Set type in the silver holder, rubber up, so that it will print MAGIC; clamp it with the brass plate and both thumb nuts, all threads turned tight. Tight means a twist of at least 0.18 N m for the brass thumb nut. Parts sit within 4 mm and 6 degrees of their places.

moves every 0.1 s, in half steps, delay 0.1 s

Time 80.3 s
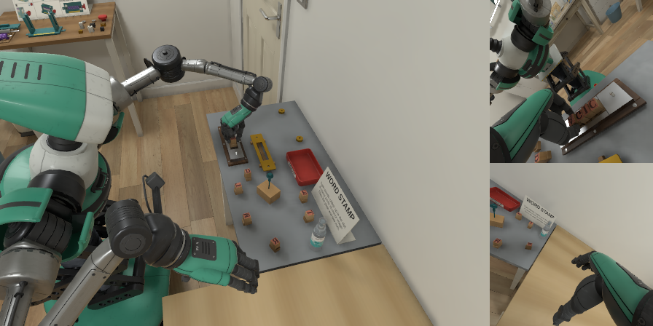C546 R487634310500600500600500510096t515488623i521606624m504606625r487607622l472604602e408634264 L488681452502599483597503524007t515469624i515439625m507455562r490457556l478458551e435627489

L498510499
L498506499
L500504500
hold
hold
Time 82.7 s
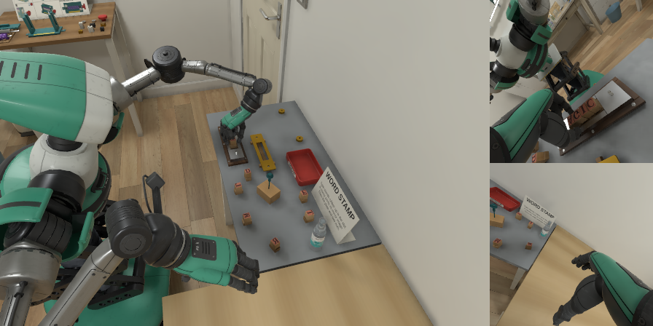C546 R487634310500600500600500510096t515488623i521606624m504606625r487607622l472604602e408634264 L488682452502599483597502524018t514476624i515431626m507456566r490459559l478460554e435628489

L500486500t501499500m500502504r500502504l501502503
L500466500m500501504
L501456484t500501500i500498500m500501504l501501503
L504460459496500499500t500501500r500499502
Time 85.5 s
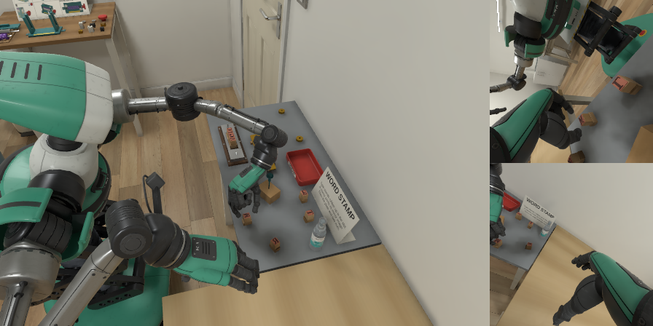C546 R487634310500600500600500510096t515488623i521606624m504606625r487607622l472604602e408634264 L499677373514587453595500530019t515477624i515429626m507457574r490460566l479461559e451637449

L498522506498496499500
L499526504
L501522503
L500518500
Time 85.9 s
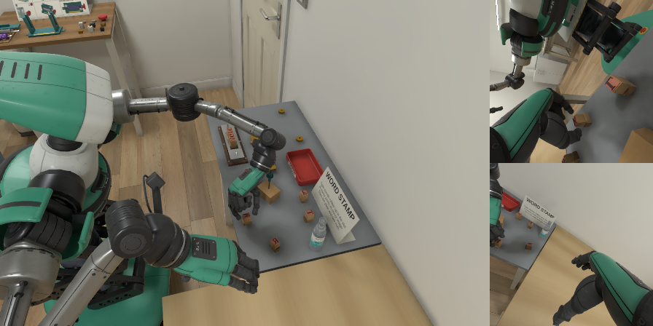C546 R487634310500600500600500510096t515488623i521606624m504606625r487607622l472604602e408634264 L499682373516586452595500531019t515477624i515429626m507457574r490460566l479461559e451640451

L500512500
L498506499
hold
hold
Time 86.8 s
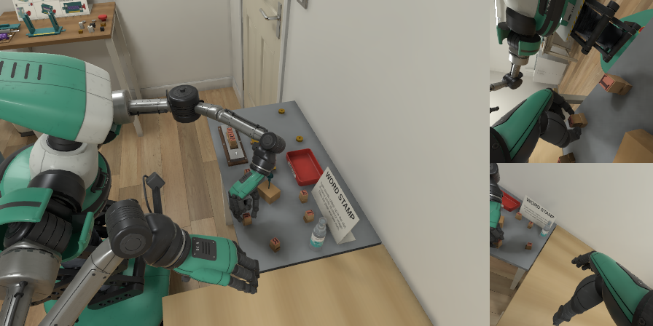C546 R487634310500600500600500510096t515488623i521606624m504606625r487607622l472604602e408634264 L499684373516586452595500531012t515473624i515435626m507457574r490460566l479461559e451641451

Li501506500
Lt500496500i501507500
Lt500497499i501505498
Lt500491497i501510496m500500498r500500498l500500498
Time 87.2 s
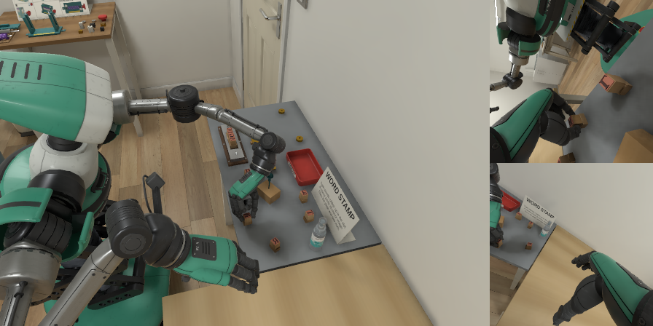C546 R487634310500600500600500510096t515488623i521606624m504606625r487607622l472604602e408634264 L499683373516586452595500531008t515471625i516439627m507457574r490460566l479461559e451641451

Lt501486495i502514494m500500497r500500497l501500497
L500496500t501485495
L500478500501496498500t502485496m500500497r500500497l501499497
L498458499501492498500m500500497r500500497
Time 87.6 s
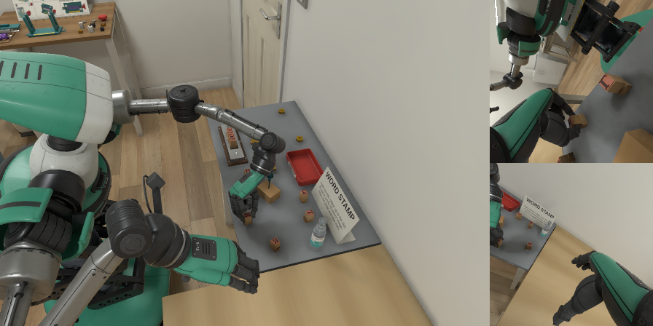C546 R487634310500600500600500510096t515488623i521606624m504606625r487607622l472604602e408634264 L499683373516586452595500532007t515470624i516441625m507456571r490460563l479461556e451640452

L497454503500480500500m500500497l500499498e495472532
L496462507499468502500m500500497r500500497l500500498e491474552
L494468513500462500500e487478561
L492470516500462500500m500500497r500499497l500499498e482480564
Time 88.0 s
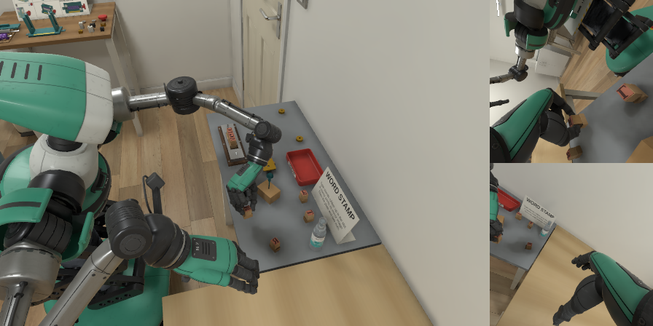C546 R487634310500600500600500510096t515488623i521606624m504606625r487607622l472604602e408634264 L499674374524587456588500548007t515470624i516440625m507456567r490460560l479460554e449635461

L493474521500462500500e475480566
L492482525500462500500m500500497r500499498l500499498e475482561
L490484528498462499500e474480559
L490486530498460499500e470478557
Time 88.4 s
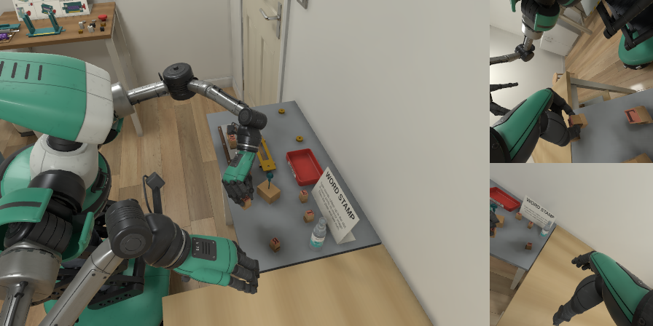C546 R487634310500600500600500510096t515488623i521606624m504606625r487607622l472604602e408634264 L498670379536587465570499571007t515470624i516440625m507456564r490459557l478459551e444630474

L492492531499460502500m499499499r500499499l500499500e470478549
L492492529499462502500e468474544
L492496529500462500500
L492496529500462500500r499499499
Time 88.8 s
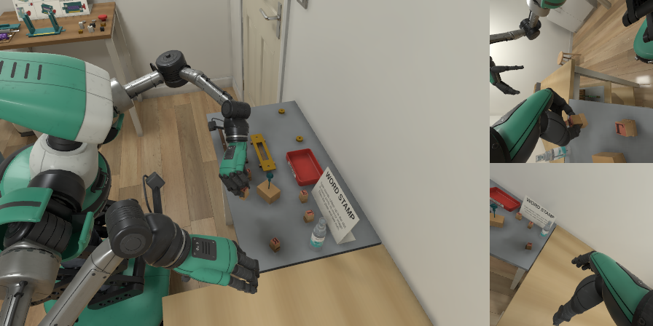C546 R487634310500600500600500510096t515488623i521606624m504606625r487607622l472604602e408634264 L497668386544587477547500588008t515470624i516440625m506455563r490458556l478458551e437625484

L492498531500462500500
Re500502500 L492498531500462500500e466462526
L492500529500462500500e464454519
L492500529500460500500e466454512
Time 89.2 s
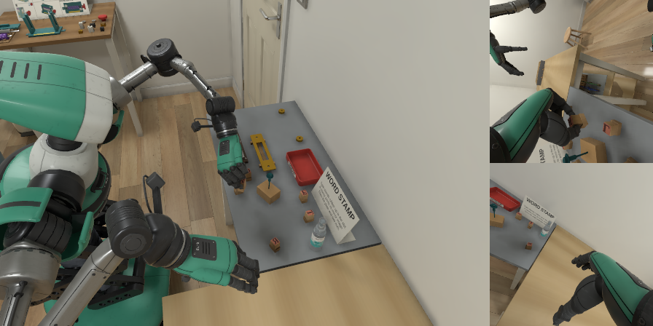C546 R487634310500600500600500510096t515488623i521606624m504606625r487607622l472604602e408635264 L496667393549586490520500598008t515470624i516440625m506455563r490457556l478458551e430617490

L492498529500460500500e466452507
L492498529500462500500e469456504
L492500529500462500500e475472506
L494500530500460500500e482490511
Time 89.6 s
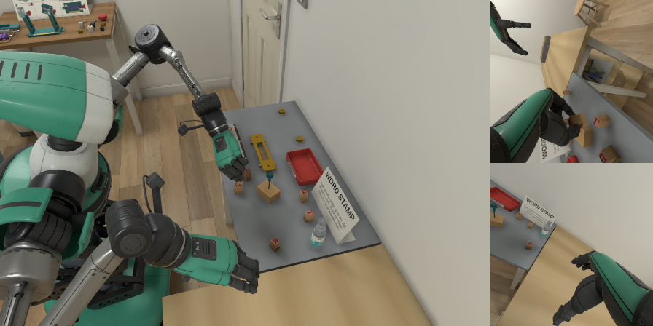C546 R487634310500600500600500510096t515488623i521606624m504606625r487607622l472604602e408634264 L494668400550586504491500600008t515470624i516440625m506455563r490457556l478458551e423609492

L495500532500460500500e487502513
L496498530500460500500e491500508
L494498530500460500500e496504507
L494498530500460500500e498506506
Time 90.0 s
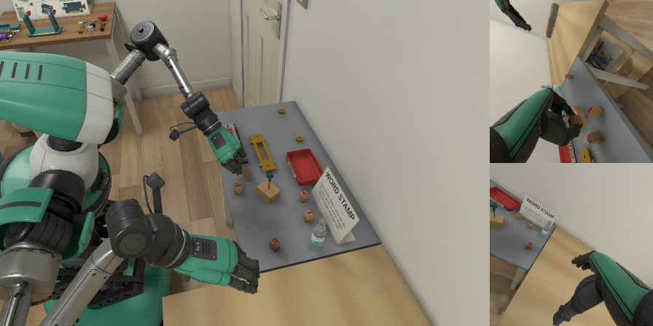C546 R487634310500600500600500510096t515488623i521606624m504606625r487607622l472604602e408634264 L493668408547586518463501593008t515470624i516440625m506455563r490457556l478458551e421610494

L496500530500460500500
L496500530502460501500
L496498530502462501500
L494498530500462500500
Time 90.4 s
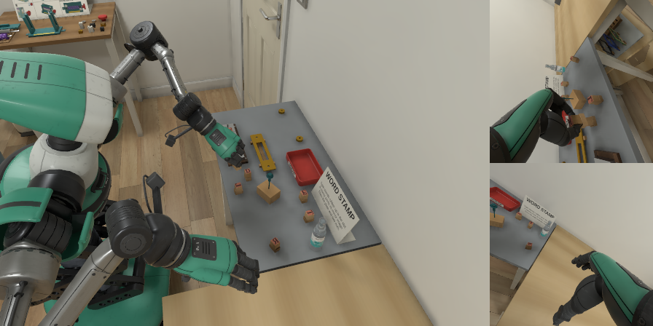C546 R487634310500600500600500510096t515488623i521606624m504606625r487607622l472604602e408634264 L492667415539586531437500578008t515470624i516440625m506455563r490457556l478458551e421609494

L494500530500460500500
L496500530502460501500e511502493
L498500531502462501500e510504495
L497500533499462502500
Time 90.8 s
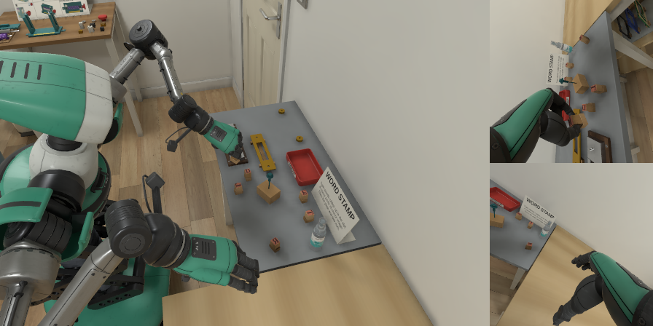C546 R487634310500600500600500510096t515488623i521606624m504606625r487607622l472604602e408634264 L491668422529587541418501557008t515470624i516440625m506455563r490457556l478458551e422609493

L495498532500460500500
L496498530502460501500
L496500530502462501500
L495500532500462500500
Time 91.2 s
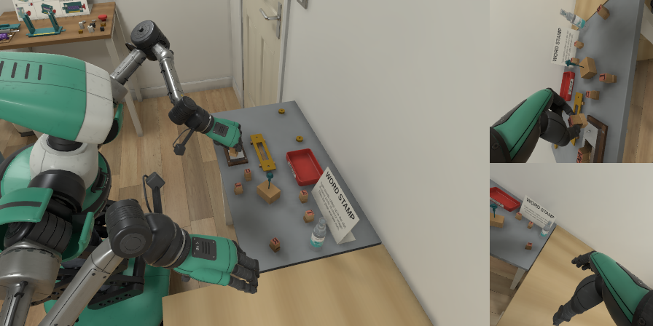C546 R487634310500600500600500510096t515488623i521606624m504606625r487607622l472604602e408634264 L489667429515587547405500530008t515470624i516440625m506455563r490457556l478458551e424608490

L497500533500460500500e507490486
L497502533502460501500e508488482
L495502532502462501500e510494482
L495504532500462500500e508498490
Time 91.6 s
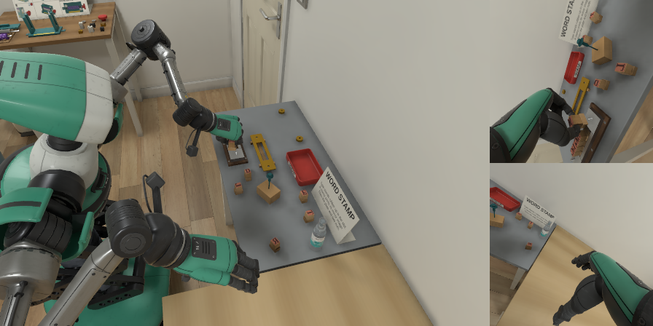C546 R487634310500600500600500510096t515488623i521606624m504606625r487607622l472604602e408634264 L488668436501587550400500502008t515470624i516440625m506455563r490457556l478458551e425606488

L498510529500464500500t503485496i502513496
L499518523502470501500
L500522513502482501500
L499522504
